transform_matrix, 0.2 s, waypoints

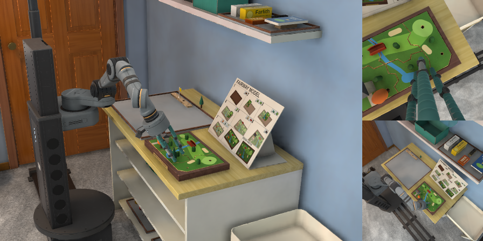R 307 -618 59, 45 -17 -88, 18 -94 28, 42. Base. Camera -504 -2200 975, 43 81 -39, 88 -47 0
matrix: 0.876 0.178 0.449 0.307 0.281 -0.944 -0.173 -0.618 0.393 0.277 -0.877 0.059; gripper: 0.042
base: 0.000 0.000 0.000

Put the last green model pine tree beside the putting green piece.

matrix: 0.876 0.179 0.448 0.308 0.285 -0.941 -0.181 -0.616 0.389 0.286 -0.876 0.095
